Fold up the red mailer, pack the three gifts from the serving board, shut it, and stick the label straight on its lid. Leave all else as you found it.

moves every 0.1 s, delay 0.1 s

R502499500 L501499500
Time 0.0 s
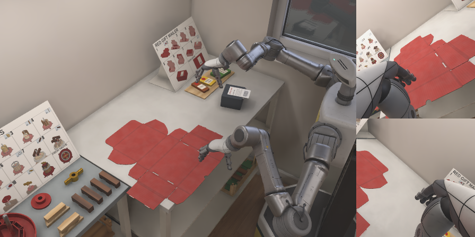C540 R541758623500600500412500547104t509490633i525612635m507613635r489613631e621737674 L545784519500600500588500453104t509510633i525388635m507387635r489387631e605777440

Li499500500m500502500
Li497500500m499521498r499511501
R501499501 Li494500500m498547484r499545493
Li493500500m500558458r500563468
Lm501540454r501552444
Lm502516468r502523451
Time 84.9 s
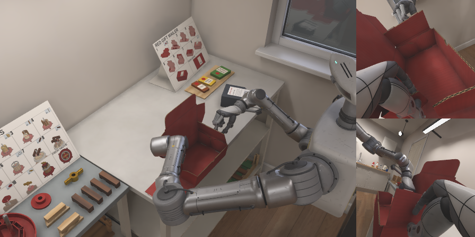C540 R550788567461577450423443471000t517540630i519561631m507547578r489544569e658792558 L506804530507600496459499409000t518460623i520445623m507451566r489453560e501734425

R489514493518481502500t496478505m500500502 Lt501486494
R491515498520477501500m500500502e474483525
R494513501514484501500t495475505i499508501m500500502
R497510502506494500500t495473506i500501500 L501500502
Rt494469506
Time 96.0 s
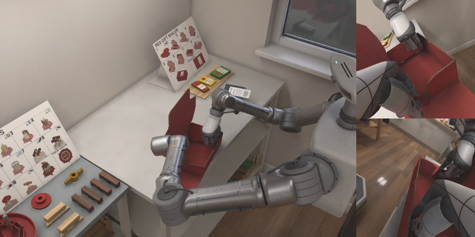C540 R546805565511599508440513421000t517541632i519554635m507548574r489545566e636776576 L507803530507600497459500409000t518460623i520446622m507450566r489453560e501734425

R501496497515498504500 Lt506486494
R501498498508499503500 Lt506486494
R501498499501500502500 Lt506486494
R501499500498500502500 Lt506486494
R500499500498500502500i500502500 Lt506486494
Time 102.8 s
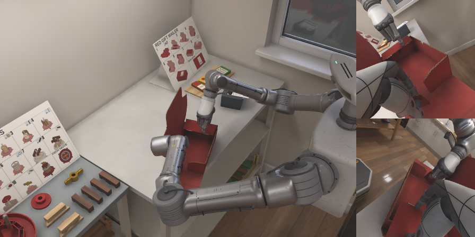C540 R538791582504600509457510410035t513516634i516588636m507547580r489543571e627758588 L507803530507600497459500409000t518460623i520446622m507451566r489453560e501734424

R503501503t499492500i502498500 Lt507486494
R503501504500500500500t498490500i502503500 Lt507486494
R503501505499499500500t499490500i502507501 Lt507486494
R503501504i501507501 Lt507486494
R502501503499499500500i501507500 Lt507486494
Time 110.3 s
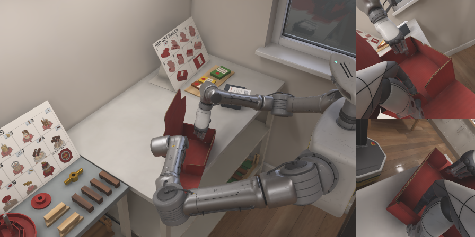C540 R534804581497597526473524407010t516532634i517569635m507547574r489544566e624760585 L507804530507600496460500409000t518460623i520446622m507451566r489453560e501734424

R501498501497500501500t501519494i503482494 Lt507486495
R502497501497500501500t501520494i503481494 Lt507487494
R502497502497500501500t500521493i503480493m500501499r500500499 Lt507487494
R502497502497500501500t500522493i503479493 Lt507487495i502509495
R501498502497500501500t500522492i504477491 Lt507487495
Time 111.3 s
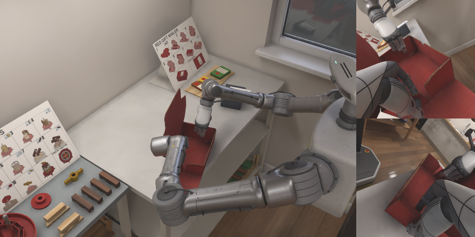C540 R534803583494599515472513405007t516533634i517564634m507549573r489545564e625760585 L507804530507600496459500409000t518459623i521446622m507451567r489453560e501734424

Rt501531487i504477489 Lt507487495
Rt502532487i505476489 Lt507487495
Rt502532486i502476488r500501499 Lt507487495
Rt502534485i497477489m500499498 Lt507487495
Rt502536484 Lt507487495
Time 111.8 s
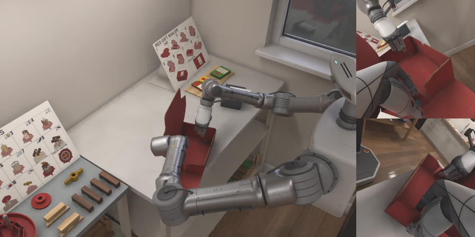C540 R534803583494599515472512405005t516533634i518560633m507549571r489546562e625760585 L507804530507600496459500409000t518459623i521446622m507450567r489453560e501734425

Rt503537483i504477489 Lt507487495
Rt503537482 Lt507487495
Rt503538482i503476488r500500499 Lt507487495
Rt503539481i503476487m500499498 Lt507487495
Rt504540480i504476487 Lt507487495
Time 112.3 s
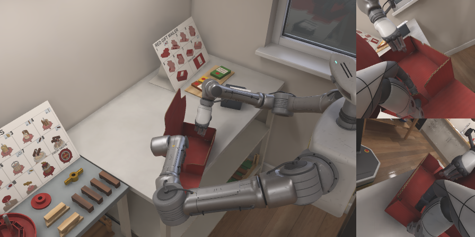C540 R534803583494599515472513405003t516534634i519558632m507550570r489546562e625760585 L507804530507600496459500409000t518459623i521446622m507450567r489453560e501734425

Rt504541479i504477487 Lt507487495
Rt504541478i504479488 Lt507487495
Rt504542477m500498499r500501499 Lt507487495
Rt505543477i504480489 Lt507487495
R501497498t505543477m500499499 Lt507487495
Rt504543477 Lt507487495
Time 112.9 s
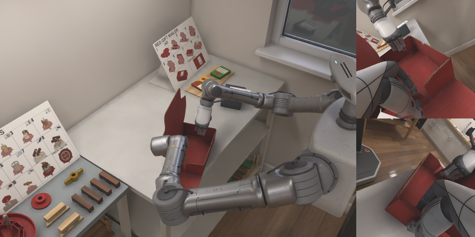C540 R534803583494599516472514405001t516536633i519555631m507551570r489547561e625760586 L507804530507600496459500409000t518459623i521446622m507450567r489453560e501734425

R500497498t504543476 Lt507487495
R500497498t504542476 Lt507487495
Rt504542476 Lt507487495
Rt504542477 Lt507487495
Rt504542477 Lt507487495
Rt504542477 Lt507487495
R500498500497500499500t503536482i503484492 Lt507487495
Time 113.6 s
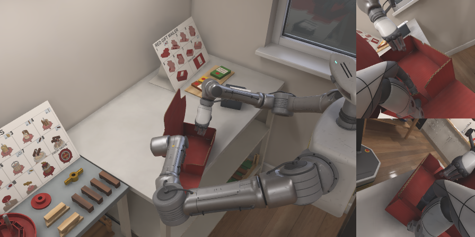C540 R534802582494599516472514405001t516536633i519555631m507552570r489547561e625760586 L507804530508600496459500409000t518459623i521446622m507451567r489453560e501734424

R500498502493500494500t501529487i501491496r500500499 Lt507487495
R499498503489501489500t500523491i500498499 Lt507487495
R499498504487502486500t500519493i500501500 Lt507487495
R499498504488502486500t499517494i499503501 Lt507487495
R500500504490502489500t499516495i499504502 Lt507487495
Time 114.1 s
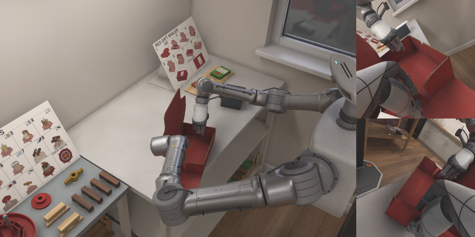C540 R534802583512599501472505404004t516534633i518557632m507552569r489547560e614753584 L507804530507600496459500409000t518459623i521446622m507450567r489453560e501734425

R501503503492501492500t501513496i500498499 Lt507487495
R502506502t501512497i501498499 Lt507487495
R502508501t501512497i500499499 Lt507487495
R502508501t501513497 Lt507487494
R501499500500500500500t501513497 L501500500500500500500t507487494
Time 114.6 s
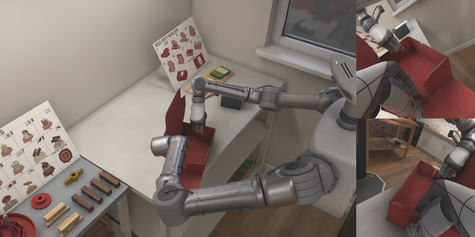C540 R534803583519598496473501404006t515532634i518557632m507552568r489547560e609750583 L507804529507600496459500409000t518459623i521446622m507450567r489453560e501734425

Rt501513496m500497500 Lt507487494
Rt501513496 Lt507487495
Rt501512496 L501499499t507487495
Rt501513496 Lt507487495
Rt501513497m500498499 Lt507487495
Rt501512497i500501501 Lt507487495
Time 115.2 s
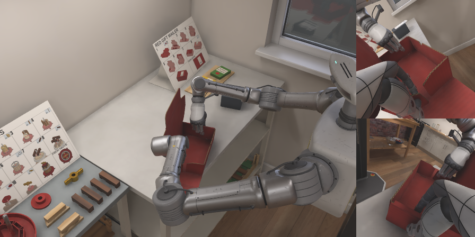C540 R534802584519598497473502404007t515532634i518558633m507551568r489547560e610750583 L507804530506600496459499409000t518459623i521446622m507450567r489453560e501734425

Rt501512497 Lt507487494
Rt501512497 Lt507487494
R502501500t501512497i500501500 Lt507488495i501509495
R502503500497502499500t501512497 L501500500500500498500t506489496i501508496
R503505500496503499500t501512497 Lt505489496
R503508501t501512497 L501500500t505490496i498508495
R503510501t501513497 Lt505490496
R503510501498501499500t501513497 Lt505490496i499507496
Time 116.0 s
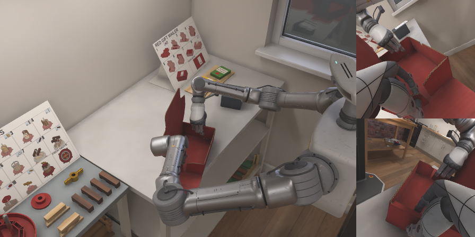C540 R534803583519598495471501404008t515530634i518559633m507551567r489547560e609750582 L507804529507600496459500409000t518460623i521446623m507450567r489453560e501734425

Rt501513497 L500501500500499499500t505490496i501506497
Rt501514497r500500501 Lt505490496i501505497
Rt501514497 Lt505490496
Rt501514497 L501500501t505490496
Rt501514496 Lt505491496
Rt501514496 Lt505491496
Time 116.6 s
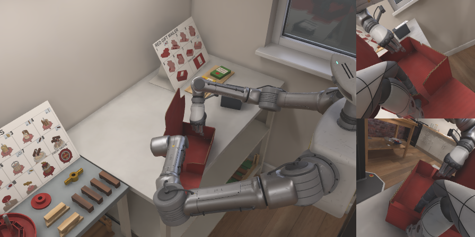C540 R534803583519598496472501404009t515529635i518559633m507550566r489547560e609750582 L507804529508600496460500409000t518460623i520446623m507450567r489453560e501734425

Rt501514497 Lt505491496
Rt501514497 Lt505490497
Rt501514497 Lt505490497
Rt501514497 Lt505491496
Rt501514497 Lt505491496
Rt501514497 Lt505491496
Rt501514497 Lt505491497
Rt501514497 Lt505491497
Rt501514497 Lt504491497
Rt501514497 Lt505491496
Rt501514497 Lt505491496
Rt501514497 Lt504491496
Rt501514497 Lt504491497
Rt501514497 Lt504491497
Rt501514497 Lt504491497
Rt501514497 Lt504491496
Rt501514497 Lt504491496
Rt501514497 Lt504491496
Rt501514497 Lt504491497
Rt501514497 Lt504491497
Rt501514497 Lt504491497
Rt501514497 Lt504491496
Rt501514497 Lt504491496
Rt501514497 Lt504491496
Rt501514497 Lt504491497
Rt501514497 Lt504491497
Rt501514497 Lt504491497
Rt501514497 Lt504491496
Rt501514496 Lt504491496i501506496
Rt501514496 Lt504491496
Rt501514497 Lt504491497
Rt501514497 Lt504491497
Rt501514497 Lt504491497
Rt501514497 Lt504490497
Rt501514497 Lt504490496
Rt501514497 Lt504490496
Rt501514497 Lt504491496
Rt501514497 Lt504491497
Rt501514497 Lt504491497
Rt501514497 Lt504491497
Rt501514497 Lt504491496
Rt501514497 Lt504491496
Rt501514497 Lt504491497
Rt501514497 Lt504491497
Rt501514497 Lt504491497
Rt501514497 Lt504490496
Rt501514497 Lt504490496
Rt501514497 Lt504491497
Rt501514497 Lt504491497
Rt501514497 Lt504491497
Rt501514497 Lt504490496
Rt501514497 Lt504490496
Rt501514497 Lt504490496
Rt501514497 Lt504491497
Rt501514497 Lt504491497
Rt501514497 Lt504491497
Rt501514496 Lt504490496
Rt501514496 Lt504490496
Rt501514497 Lt504491496
Rt501514497 Lt504491497
Rt501514497 Lt504491497
R504507502t502517496i500497499 Lt504488496i501507496
R504504504497500499500t503526492i502489496m500498503r500499502 Lt505482492i503513492m500501502r500501501
R504501505t503530489i502486493m500498502r500499501 Lt505479491i503515490
R506499503t503532489i502487494 Lt505479490i504517489m500501501
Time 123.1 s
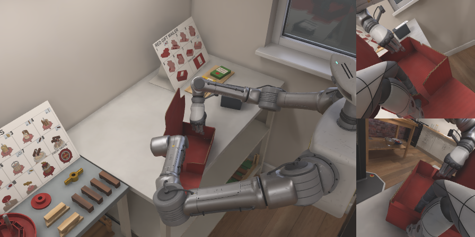C540 R534803584520598496473501404004t515531634i519553631m507551567r489547561e609750582 L507804529508600496460500408000t518459623i520446622m507450567r489454561e501734425

R510498498497503499500t504532488 L501500499t505479490r500500499
R516498488497507500500t504532489 L503500496500499499500t505479490
R521499479497510500500t503531488m500498500 L504500494t505478490
R524499472498513500500t503531488 L505500494501498499500
R524499469498514500500t503531488 L506501495
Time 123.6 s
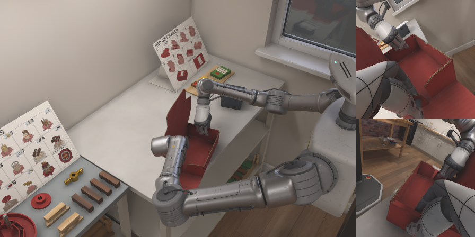C540 R541802577519598493462501408003t516532635i519552631m507551568r489546561e622759585 L508804529508600496460500408000t518460623i520446622m507450567r489454560e501734423

R524499469497514500500t503531488r500501499 L507501495500498500500
R523499469497513500500t503530488 L508501495500498500500
R520499473498512500500t503531488 L507501496500498500500
R515499478498510501500t503531488 L507500497
R508499487t503531488 L505500498
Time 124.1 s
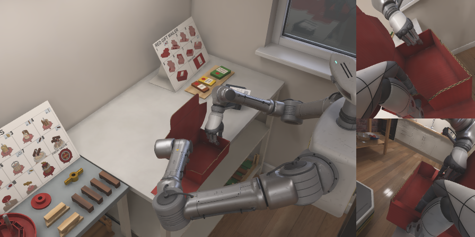C540 R552802563517598489443501418003t516532635i519552631m507551568r489547560e639771582 L511804527508600497463500407000t518459623i520446622m507451567r489454560e501735420

R503499495t503531488
R501499499498501500500t503531488
Rt503531488
Rt503531488
Rt502524492i501492496m500498500 Lt504484493i503513492
R501499501t501508498i501497499m500499500 L501501498501503502500t501494498i501505497
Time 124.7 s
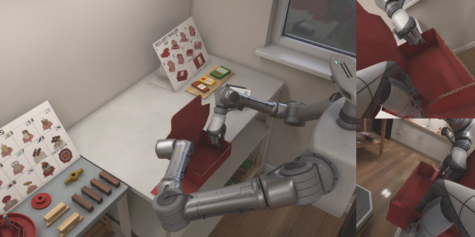C540 R553802562517598488442500419003t515532635i519552631m507551568r489547560e640771582 L511804527508600497463500407000t518459623i520446622m507451567r489454560e501735420

R501498502t500499500i500501500m500500501 L501501497502507503500t500501500i500499500
R502497503499502501500 L500501497503509504500
R503496503i500501500 L500499497503509505500i500499500
R503493502500502501500t500499500 L500490495502509504500t500501500
R503487500502501503500t499497499i499504500m500499501r500499501 L500478493501508502500t500503500i500497500
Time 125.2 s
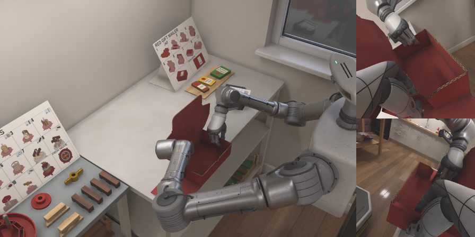C540 R553801563516598487440499420006t515530635i519555631m507551569r489547560e642771582 L511804525502600500452501412000t518461624i520444623m507451567r489454560e501734419

R505475498505501507500t499494499i498512502m500498504r500498504 L499469491500506500500t499506499i499491500m500500502r500501503
R504465495508501511500t500501500i498510503m500499503r500499505 L500468489t500500499i499496501r500501505
R492468490509507510500t500500501i499512503m500497505r500499506 L501473485499490497500t500501499i499495501m500502508r500501506
R477479485507514507500t500498500i499511502m499499503r500499506 L502481481498477493500t500502499i499495500m500502508r500501506e499489473
R461493479503522504500t499494499i499512501m499497505r500499505 L501488478498469491500t499507500i499491500m500500504r500501505
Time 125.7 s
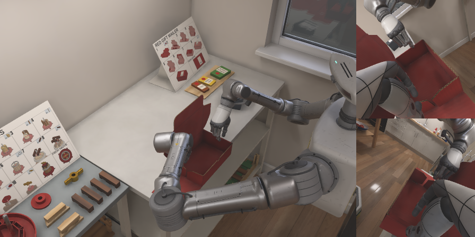C540 R552789562503600496436499423014t515528635i517567634m507549573r489545565e645771584 L511791521502600500450501413003t517464623i519438624m507452571r489455565e499727414

R453505476501526502500t499495499m500499504r500499504 L501491475498465490500t499509500i499490500m500500502r500501504
R463522482500520500500m500499504 L502495472499464490500t498511500i498489500m499500502
R480536489500511500500e493517475 L502498467500464489500t498511500i498490500m499500504
R495545496501504501500e506518479 L502504462503464489500t498511503i499490502r500500501
R501545499m500500501 L502508457505464489500t498510506i500490505m500500502
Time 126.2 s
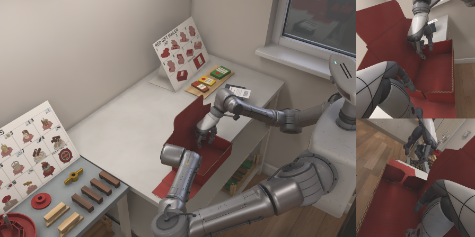C540 R534797553500600498414499449024t514522634i516579635m507547579r489544571e636779571 L512787505521598506516502401026t515479623i517421624m506453579r489456571e506729386

R502537500 L502512453506465488500t497514509i500489508
R501526500 L501514452506465488500t498511508i500489509
R501514500 L501515452506465488500t498511505i500492506
Rt500502500i500499500 L502514455505467489500t498508502i500491503
Rt500511499i501490499m500500498r500500498 L501510472503479493500t499508500i500490501
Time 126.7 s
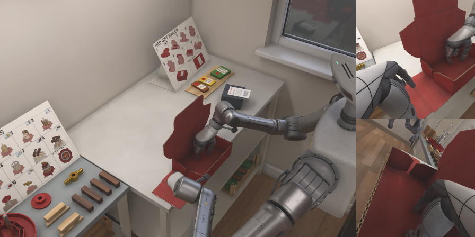C540 R534809552499600500414499449025t514521633i516578635m507547580r489544571e638781569 L513792484529591530567503426051t511496633i516404635m506453580r489456571e524739362

Rt502520496i503481496m500500496r500500497 L500505490501491497500t499509500i500489500
Rt502527494i503475493r500500497 Lt499509499i500490499
Rt502523495i502487496m500500497r500500497 Lt499506499
Rt499495502i498518504m500500502r500500503
Rt497484504
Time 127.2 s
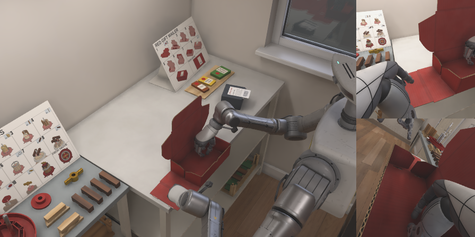C540 R534810553500600500414500449000t517538630i519557630m507546576r489544567e638781569 L513794478529588538580500440072t509510633i516390635m506453580r489456571e532743355

Rt496480505i497518504
Rt496479504i498515503m500500502
Rt496479503i498514502m500501502
Rt496478503i498513502
Rt496476502i499511501
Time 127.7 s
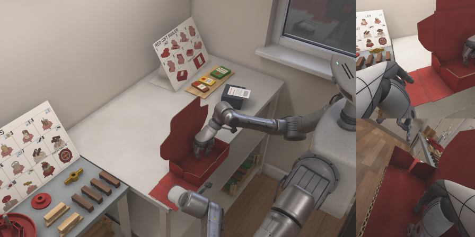C540 R533809552499600499414499448013t516532633i517576635m507547579r489544571e638782568 L513794477529588538580500440073t509510633i516390635m506453580r489456571e532743355

Rt496476501i499509501
Rt496475501
Rt496475501i500504501
Ri500503500
Rt497479500i500502500
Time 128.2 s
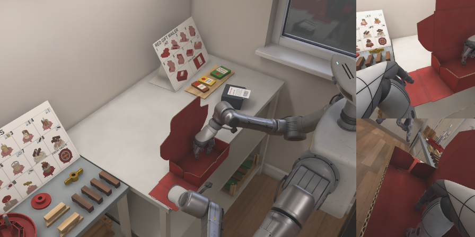C540 R533809552499600499414499449026t514523634i516583636m507547580r489544571e638782568 L513794477529588538580500440073t509510633i516390635m506453580r489456571e532743355

Ri500501500 Le506510501
Ri500499500 L501499502e515525502
Ri500498500 Le522537504
Rt498487500i500497500 Le526541507
Rt498488501i500496500 Le529543511
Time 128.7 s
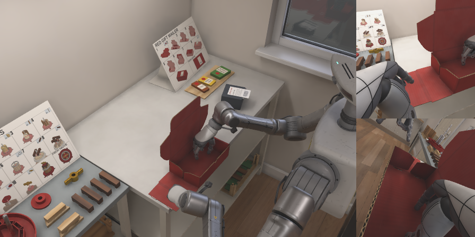C540 R533809552499600500414499448032t513517634i516583636m507547580r489544571e638782568 L513794477529588538580500440073t509510633i516390635m506453580r489456571e540756357

Rt498489501i500495500 L501500501e530543515
Rt498491501i500494500 Le531543519
Rt499491500i501495499 Le532543524
Rt499492500i501494499 Le528535524
Rt499493500
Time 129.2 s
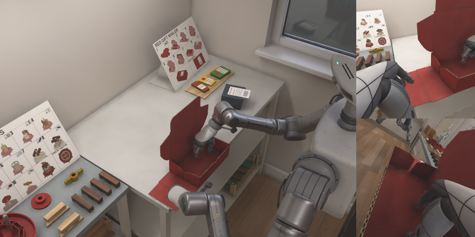C540 R533809552499600500414499449030t513518634i516580635m507547580r489544571e638781569 L513794477529588539580500440073t509510633i516390635m506453580r489456571e556777367

Rt499494501
Rt499495501i500496500
hold
Rt499496501 Lt500498501i500501500
Rt499497501 L497508493507500494500t501495501i500504501
Rt500498501 L490521479518501485500t501491500i500504500e523492472
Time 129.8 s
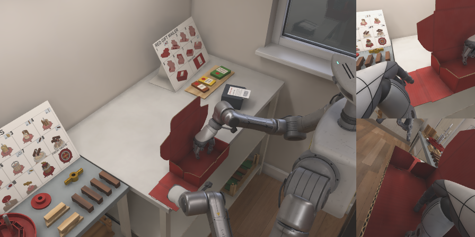C540 R533809552499600500414500449028t513519635i516578635m507547580r489544571e638781569 L513794477528588538580500440072t509510633i516391635m506453580r489456571e557778368

L485530469527500479500t502491500i500500499
Rt500498500 L482533466529498478500e522493478
L483532471526498480500t500500499e520508499
Rt500499500i501499500 L488530481522498484500t500499500e515518515
L497527495515499489500t500493501i500498500r500500499
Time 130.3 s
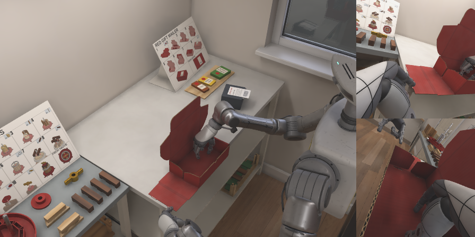C540 R534809552500600500414500449026t513519635i516577635m507547580r489544571e638781569 L506809464552548570580500440058t510500634i516399637m506453580r489456571e569778361

Rt500501500 L505522508507500495500t500499500i500492498r501500500
Ri500500499 L511515518i500496498
Rt500502500 L515506522i500500499
Ri501500500 L513492520497500502500t500498500i500506499
Rt500502500i500500501 L507476513494500504500i500504500r499500500
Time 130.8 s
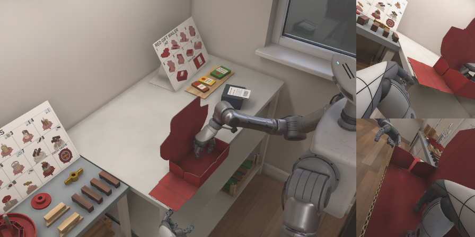C540 R534809552500600500414500449026t514521634i517577635m507547580r489544571e638781569 L510816470555537575580500441058t511498634i516396636m506453580r490456571e572783366

Rt500502500 L501465511494501508500t501494500i500506500
Ri500501501 L498462514498504512500i500505500
Rt501503500 L498465520502507515500t501493500i500508500
R502510501499500500500t501504500 L499469524505510517500i500509500
Ri500502500 L501473528507512519500t501493500i500510500
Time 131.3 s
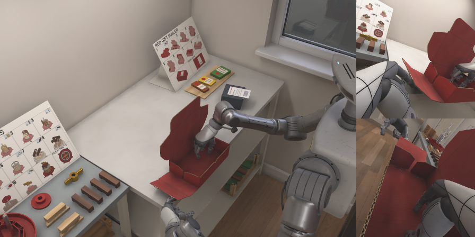C540 R534809552499600500414499449025t514520634i517577635m507547580r489544571e638781569 L510800477551551569575513435044t512490634i516407635m506453580r489456571e564779365

Rt501505500 L501476531508513520500t501492500i500505500
Ri499503500 L502480534508515522500t501496500i501504500
Ri499503501 L502484536508518525500i500503500
Rt501506501 L503488536507520525500t500499500i500504500
L505491534506519523500
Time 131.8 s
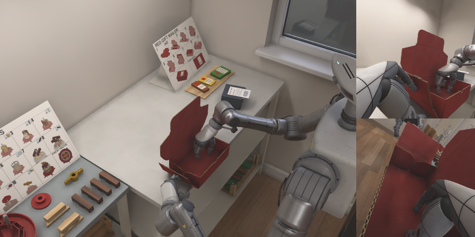C540 R534809552500600500414500449025t514521634i516577635m507547580r489544571e638781569 L510790494547562563543547423032t513484634i516418635m506453580r489456571e550781379

Rt501506500 L506493531504517521500t500497500
Rt501506499i499503500 L507495528502516519500t501496500i500499500
R502511500i499504500 L508498526501515517500t500495500i500504500
L509501526500513515500t500488498i501512498m500500497r500500497
Rt501507500 L509505523499513514500t500499500i500498500m500500501r501500500
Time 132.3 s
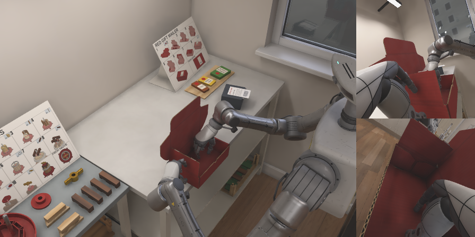C540 R534809553500600500414500449025t514522634i516578635m507547580r489544571e638781569 L513788509540575553500558419024t514478634i516423635m506453580r489456571e538779393

L509510520498514515500t500503501i500492501m500500501r500500501
L506513516496517518500i499488502
Rt501507499 L503512514493522522500i499489501
L500508510493519519500i499493501
Rt501507499i499503501 L499504505496510510500
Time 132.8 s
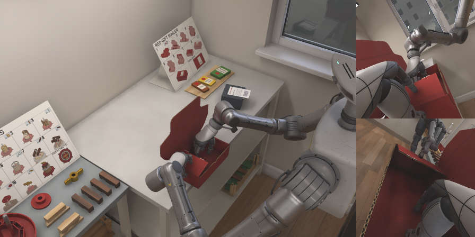C540 R534809553500600500414500449025t514522635i516579635m507547580r489544571e638781569 L515793516530587539462549421027t514479634i516418635m507453580r489456571e529774403

Li500499500
L500500499i500501500
Li500503500
Rt501508499 Li500505500
L501502501495499505500t501497500i501504500
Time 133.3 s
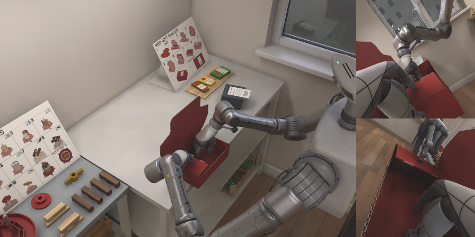C540 R534809553499600500414499448025t514522634i516579636m507547580r489544571e638781569 L514794517525591534451542424030t514479634i516414636m507453580r489456571e526772406

L504504503487499513500i501506500
L506506505480499520500i501507500
L506507505477498521500e484485522
L505507505477498521500t501494499i501507499r500500499e486486530
L504509505476500520500t501492498i501508498m500500498r500500498e487486536
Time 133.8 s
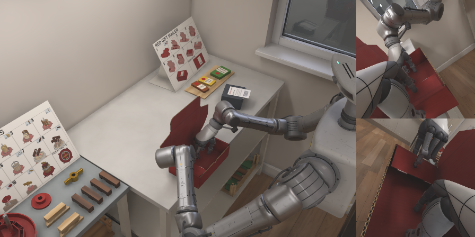C540 R534809553499600500414499448024t514522634i516579636m507547580r489544571e638781569 L515796518503599510447510416024t514477634i516419636m507453580r489456571e520766411

L502508504481500515500t500501500i500502500m500499500r501500500
L501505502490500508500r500500501
Rt501508499 Li499499501
Lm500500501
hold
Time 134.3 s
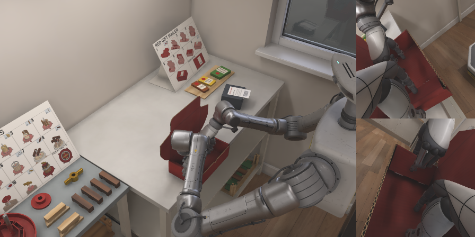C540 R534809553499600499414499448024t514522634i516579636m507547580r489544571e638781569 L516799518482597484449477417023t514476634i516422636m507453580r489456571e516762422

Ri499503500 L500506500499502501500
L500515500498506504500
Rt501508499i499502500 L500517499498507505500t501496500
L500511499t501495500
L500505499t501495500
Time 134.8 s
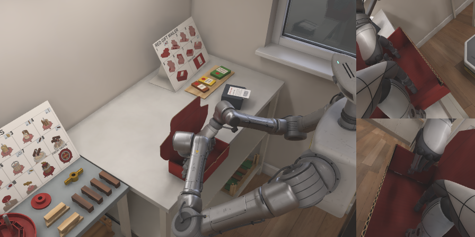C540 R534809553499600500414499448024t514523634i516579635m507547580r489544571e638781569 L516804518476596484444473422021t514474634i516422636m507453580r489456571e516763423

L499502499t500499500i500503500
L499501498t500493498i501511498m500500499r500500499
Lt500492498m500500498r500500498
Rt501509499 L499500499t500494499m500500497r500500497
L499499499t500493499i501507499
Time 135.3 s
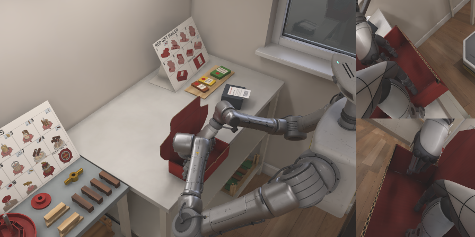C540 R534809553499600500414499448025t514523634i516579635m507547580r489544571e638781569 L515804518476596484444473422014t515470634i516427635m507453578r489456570e516763423

Ri500501500 L499499499501500499500t500492498i501507498m500500498r500500498
L499499499502500498500t500491498i501509498
L499498498503500498500t500490498i501510498m500500499
L499498498503500498500t500489497i501511497m500500499r500499499
L498498498503500498500t500488497i501513497
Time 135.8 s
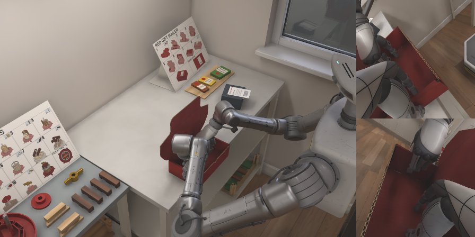C540 R534809553500600500414500449024t514523634i516579635m507547580r489544571e638781569 L515804517478597486444476421011t516468634i517428635m507453576r489456568e517763421

L498498499503500498500t500487496i502514496m500500499
Ri499500501 L499498499503500498500t500486496i502515496r500500499
L499497498502500498500t500485495i502516495m500500499
L499497498502500498500t501484495i503517495
Ri499500500 L499497498503500498500t500484495i503519495m500500499r500500499
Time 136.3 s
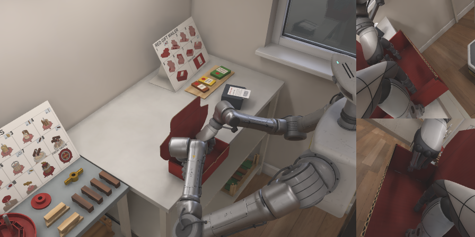C540 R534809553499600499414499449024t514522634i516579636m507547580r489544571e638781569 L515803517482598491443482420008t516466633i516429635m507453575r489455566e517764418

L499497498503500498500t500483494i503520494
L498497498503500498500t501481493i503521493m500500499
L498497498t501479493i504522493m500500499r500500499
Lt501478492i504523492m500500499
Lt501477491i504524491
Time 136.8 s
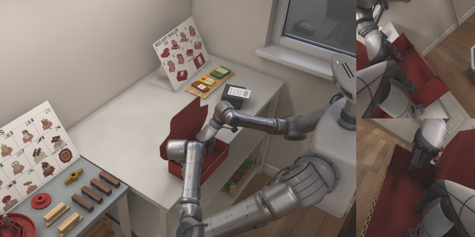C540 R534809553499600499414499448024t514523634i516579635m507547580r489544571e638781569 L514803517485599496442488419008t516465634i517431635m507452573r489455565e518764415

Rt501509500 Lt501475491i504526490m500501499
Lt501474490
Lt501474490i504528489m500500499r500499499
Ri500499500 L500497499t502473489i504529488m500500499
Rt501507499i500498500 Lt502472488m500500498
